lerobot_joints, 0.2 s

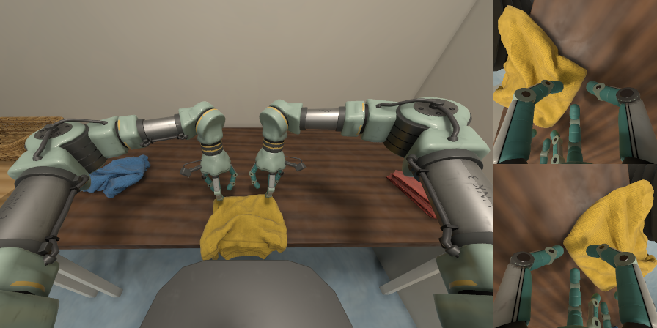R joints 103 22 -104 92 -98 96 93, 484 -66 870, -14 6 -99, -55 83 13, 42, tips 0 -29 147, 25 14 146, -25 14 147. L joints 95 27 -91 97 -112 108 100, 472 84 870, -13 -7 -99, 43 89 -12, 42, tips 0 29 146, 25 -14 147, -25 -14 147. Torso joints 248. Base. Head 0 40. Camera 111 0 1293, 76 0 -65, 0 -100 0
{"right_j1.pos": 103.3, "right_j2.pos": 21.8, "right_j3.pos": -104.3, "right_j4.pos": 92.3, "right_j5.pos": -98.1, "right_j6.pos": 96.2, "right_j7.pos": 93.5, "right_grip.pos": 29, "right_thumb_x.pos": 0.0, "right_thumb_y.pos": -28.7, "right_thumb_z.pos": 146.5, "right_index_x.pos": 24.9, "right_index_y.pos": 14.3, "right_index_z.pos": 146.3, "right_middle_x.pos": -25.0, "right_middle_y.pos": 14.5, "right_middle_z.pos": 146.6, "left_j1.pos": 94.8, "left_j2.pos": 26.7, "left_j3.pos": -91.0, "left_j4.pos": 97.5, "left_j5.pos": -111.8, "left_j6.pos": 108.2, "left_j7.pos": 100.0, "left_grip.pos": 29, "left_thumb_x.pos": 0.0, "left_thumb_y.pos": 29.0, "left_thumb_z.pos": 146.2, "left_index_x.pos": 25.1, "left_index_y.pos": -14.4, "left_index_z.pos": 146.6, "left_middle_x.pos": -25.0, "left_middle_y.pos": -14.5, "left_middle_z.pos": 146.7, "t1.pos": 247.8, "forward.pos": 0.0, "left.pos": 0.0, "turn_left.pos": 0.0, "pan.pos": 0.0, "tilt.pos": 40.1}

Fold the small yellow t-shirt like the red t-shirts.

{"right_j1.pos": 101.7, "right_j2.pos": 21.5, "right_j3.pos": -104.8, "right_j4.pos": 91.9, "right_j5.pos": -98.9, "right_j6.pos": 94.8, "right_j7.pos": 94.0, "right_grip.pos": 29, "right_thumb_x.pos": 0.0, "right_thumb_y.pos": -29.3, "right_thumb_z.pos": 146.5, "right_index_x.pos": 25.0, "right_index_y.pos": 14.2, "right_index_z.pos": 146.0, "right_middle_x.pos": -25.0, "right_middle_y.pos": 14.3, "right_middle_z.pos": 146.2, "left_j1.pos": 93.2, "left_j2.pos": 26.7, "left_j3.pos": -91.5, "left_j4.pos": 97.4, "left_j5.pos": -112.8, "left_j6.pos": 106.8, "left_j7.pos": 100.4, "left_grip.pos": 29, "left_thumb_x.pos": 0.0, "left_thumb_y.pos": 29.2, "left_thumb_z.pos": 146.3, "left_index_x.pos": 25.0, "left_index_y.pos": -14.5, "left_index_z.pos": 146.1, "left_middle_x.pos": -25.1, "left_middle_y.pos": -14.6, "left_middle_z.pos": 146.4, "t1.pos": 247.7, "forward.pos": 0.0, "left.pos": 0.0, "turn_left.pos": 0.0, "pan.pos": 0.0, "tilt.pos": 40.1}
